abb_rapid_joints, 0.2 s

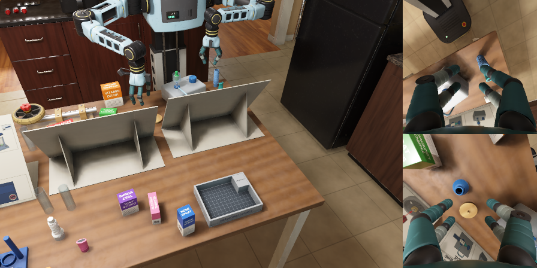R joints 82 64 -88 98 -94 85 71, 482 -325 974, -1 1 -100, -80 60 1, 58, tips 18 -37 131, 19 37 131, -19 37 131, -19 -37 131. L joints 85 38 -88 127 -94 91 148, 341 77 1011, 0 0 -100, 52 86 0, 34, tips 19 25 131, 19 -25 131, -19 -25 131, -19 25 130. Torso joints 757. Base. Camera 1576 -543 1731, -68 32 -66, 40 91 3
T_ROB_R: MoveAbsJ [81.7,64.2,-88.2,97.6,-93.7,84.7,70.6], vmax, fine, tool0;
T_ROB_R: g_MoveTo 57.7;
T_ROB_R: Set_thumb [18.5,-37.3,131.0];
T_ROB_R: Set_index [18.6,36.6,130.7];
T_ROB_R: Set_middle [-18.6,36.6,130.8];
T_ROB_R: Set_ring [-18.6,-36.7,130.9];
T_ROB_L: MoveAbsJ [85.2,38.0,-88.3,127.0,-94.0,91.0,147.8], vmax, fine, tool0;
T_ROB_L: g_MoveTo 34.0;
T_ROB_L: Set_thumb [18.9,25.3,130.7];
T_ROB_L: Set_index [18.6,-25.0,130.5];
T_ROB_L: Set_middle [-18.6,-25.3,130.7];
T_ROB_L: Set_ring [-18.6,25.2,130.4];
Set_torso [757.2];
Set_base [0.0,0.0,0.0];

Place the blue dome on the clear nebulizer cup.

T_ROB_R: MoveAbsJ [77.8,64.8,-89.8,92.3,-95.8,79.0,56.6], vmax, fine, tool0;
T_ROB_R: g_MoveTo 57.8;
T_ROB_R: Set_thumb [18.5,-37.1,131.0];
T_ROB_R: Set_index [18.6,36.9,130.7];
T_ROB_R: Set_middle [-18.6,37.0,130.9];
T_ROB_R: Set_ring [-18.6,-36.8,130.7];
T_ROB_L: g_MoveTo 34.2;
T_ROB_L: Set_thumb [18.1,26.1,131.0];
T_ROB_L: Set_index [18.6,-25.1,130.4];
T_ROB_L: Set_middle [-18.6,-25.1,130.7];
T_ROB_L: Set_ring [-18.6,24.9,130.4];
Set_base [0.0,0.1,0.0];
